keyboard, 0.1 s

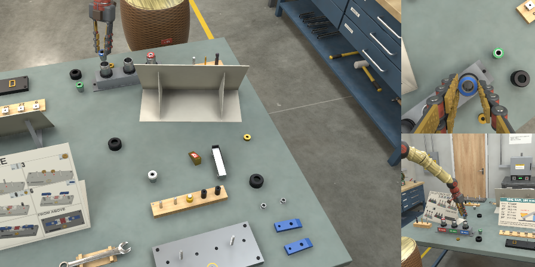R -367 961 1252, -10 94 -32, -96 0 29, 31. Base. Camera 1146, 3 76 64, 100 -4 0

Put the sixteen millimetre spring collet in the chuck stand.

> f6 x10
